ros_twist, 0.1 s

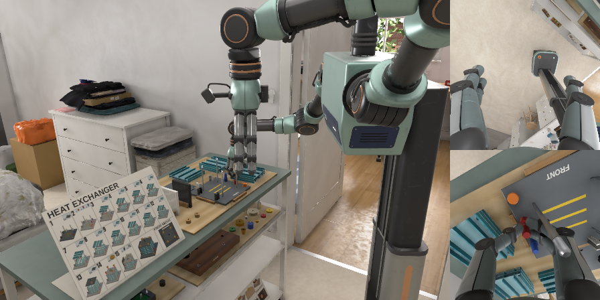R 441 -530 78, 3 1 -100, 77 63 3, 6, tips 0 -11 145, 12 10 145, -12 13 146. L 364 369 515, 0 0 -100, 0 -100 0, 126, tips 0 75 145, 12 -74 147, -12 -74 147. Base. Camera 343 1037 759, 9 -94 -33, -100 -8 -3

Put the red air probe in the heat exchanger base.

right_twist: {linear: {x: -0.001, y: 0.005, z: -0.012}, angular: {x: 0.00, y: 0.00, z: 0.00}}
right_gripper: {position: 0.000}
right_thumb: {thumb_x: 0.000, thumb_y: 0.000, thumb_z: 0.000}
right_index: {index_x: 0.000, index_y: 0.000, index_z: 0.000}
right_middle: {middle_x: 0.000, middle_y: 0.000, middle_z: 0.000}
left_twist: {linear: {x: 0.000, y: 0.000, z: 0.000}, angular: {x: 0.00, y: 0.00, z: 0.00}}
left_gripper: {position: 0.126}
left_thumb: {thumb_x: 0.000, thumb_y: 0.000, thumb_z: 0.000}
left_index: {index_x: 0.000, index_y: 0.000, index_z: 0.000}
left_middle: {middle_x: 0.000, middle_y: 0.000, middle_z: 0.000}
cmd_vel: {linear: {x: 0.000, y: 0.000}, angular: {z: 0.00}}
